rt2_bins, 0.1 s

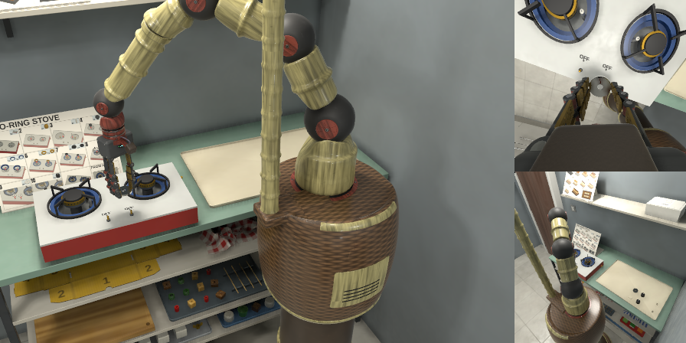R 386 491 190, -1 -1 -100, 42 -91 0, 46. Base. Camera -943 639 1079, 76 -34 -55, -40 -92 1

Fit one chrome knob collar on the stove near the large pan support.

0 127 141 120 128 128 128 180 128 128 128
